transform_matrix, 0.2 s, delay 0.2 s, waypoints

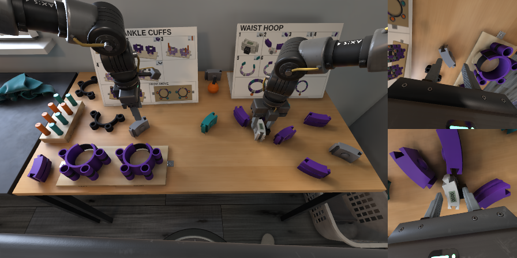R 556 -237 52, 0 0 -100, 6 -100 0, 48. L 542 211 129, 0 0 -100, -98 -17 0, 47. Head 2 54. Camera 123 3 611, 59 2 -81, 4 -100 0
right matrix: 0.998 0.060 -0.004 0.556 0.060 -0.998 -0.001 -0.237 -0.005 0.001 -1.000 0.052; gripper: 0.048
left matrix: 0.174 -0.985 0.002 0.542 -0.985 -0.174 0.002 0.211 -0.001 -0.002 -1.000 0.129; gripper: 0.047
head: 0.037 0.945

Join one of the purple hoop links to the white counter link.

right matrix: 0.999 0.042 -0.005 0.571 0.042 -0.999 -0.001 -0.239 -0.005 0.001 -1.000 0.070
